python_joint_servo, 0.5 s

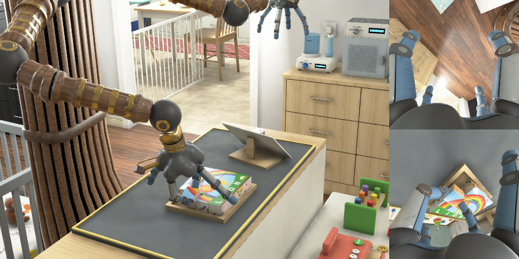R joints 75 75 -109 92 94 -64 -69, 620 -441 76, 4 35 -94, 11 93 35, 36, tips 0 -28 179, 132 0 168, 0 28 179, -138 0 165. L joints 14 65 60 81 -58 -112 9, 575 754 290, 0 0 -100, 0 -100 0, 195, tips 0 110 179, 110 0 179, 0 -110 179, -110 0 179. Torso joints 466. Base. Camera 1180 -1656 801, -38 85 -37, 92 39 -4
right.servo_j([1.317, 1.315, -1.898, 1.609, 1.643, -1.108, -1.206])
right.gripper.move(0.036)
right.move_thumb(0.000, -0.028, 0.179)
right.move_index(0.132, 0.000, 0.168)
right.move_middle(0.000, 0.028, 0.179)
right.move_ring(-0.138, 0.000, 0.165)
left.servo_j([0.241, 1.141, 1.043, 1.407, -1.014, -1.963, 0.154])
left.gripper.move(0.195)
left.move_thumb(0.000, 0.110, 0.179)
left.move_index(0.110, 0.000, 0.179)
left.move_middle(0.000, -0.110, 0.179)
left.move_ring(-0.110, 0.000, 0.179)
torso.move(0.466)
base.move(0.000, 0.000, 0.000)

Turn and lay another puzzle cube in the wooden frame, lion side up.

right.servo_j([1.309, 1.312, -1.912, 1.591, 1.645, -1.092, -1.217])
right.gripper.move(0.022)
right.move_thumb(0.000, -0.025, 0.178)
right.move_index(0.132, 0.000, 0.169)
right.move_middle(0.000, 0.025, 0.178)
right.move_ring(-0.139, 0.000, 0.164)
left.servo_j([0.242, 1.142, 1.042, 1.407, -1.015, -1.964, 0.153])
torso.move(0.465)
